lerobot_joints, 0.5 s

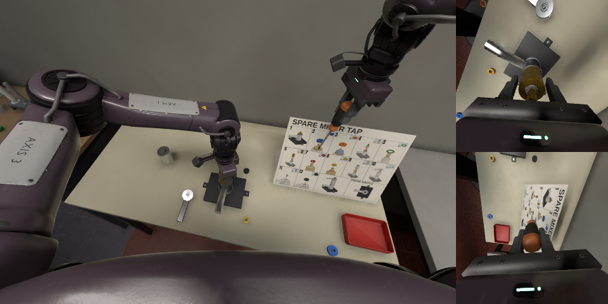R joints 144 42 -145 97 -73 35 -141, 500 -324 382, 0 0 -100, 100 2 0, 29. L joints 90 12 -112 91 -68 0 97, 439 9 139, 0 0 -100, 95 30 0, 58. Torso joints 855. Base. Head 0 55. Camera 129 -2 735, 57 0 -82, 0 -100 0
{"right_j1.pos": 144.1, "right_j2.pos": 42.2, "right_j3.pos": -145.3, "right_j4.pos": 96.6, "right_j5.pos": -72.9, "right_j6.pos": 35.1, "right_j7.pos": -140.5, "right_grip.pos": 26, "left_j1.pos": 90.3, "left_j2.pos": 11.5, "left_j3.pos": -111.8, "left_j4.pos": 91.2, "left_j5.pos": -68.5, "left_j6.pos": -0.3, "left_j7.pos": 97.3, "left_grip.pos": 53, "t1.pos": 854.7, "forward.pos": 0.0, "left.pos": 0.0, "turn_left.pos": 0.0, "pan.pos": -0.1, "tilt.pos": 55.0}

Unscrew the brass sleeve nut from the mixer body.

{"right_j1.pos": 143.6, "right_j2.pos": 42.5, "right_j3.pos": -145.3, "right_j4.pos": 96.8, "right_j5.pos": -72.4, "right_j6.pos": 34.6, "right_j7.pos": -140.2, "right_grip.pos": 0, "left_j1.pos": 97.0, "left_j2.pos": 8.2, "left_j3.pos": -121.2, "left_j4.pos": 92.8, "left_j5.pos": -59.5, "left_j6.pos": 5.2, "left_j7.pos": 39.9, "left_grip.pos": 53, "t1.pos": 860.0, "forward.pos": 0.1, "left.pos": -0.1, "turn_left.pos": 0.0, "pan.pos": -0.1, "tilt.pos": 55.0}
